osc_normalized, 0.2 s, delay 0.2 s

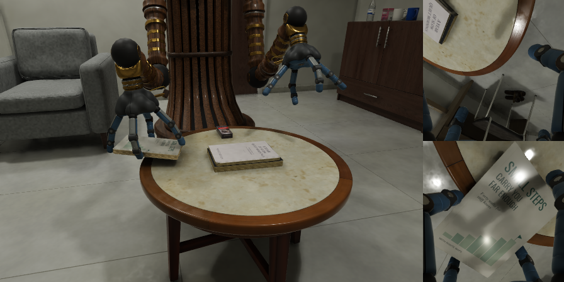R 714 -327 459, 8 9 -99, 97 -25 5, 128, tips 0 -78 179, 117 0 176, 0 70 179, -115 0 177. L 676 239 579, 47 0 -88, -88 4 -47, 156, tips 0 88 179, 146 0 157, 0 -88 179, -146 0 157. Camera 1562 -292 813, -90 19 -38, 21 98 -1

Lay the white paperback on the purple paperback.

[0.045, 0.149, 0.187, -0.026, -0.117, 0.021, -0.16, 0.000, 0.000, 0.000, 0.000, 0.000, 0.000, 0.000, 0.000, 0.000, 0.000, 0.000, 0.000, 0.000, 0.000, 0.000, 0.000, 0.000, 0.000, -0.60, 0.000, 0.000, 0.000, 0.000, 0.000, 0.000, 0.000, 0.000, 0.000, 0.000, 0.000, 0.000]
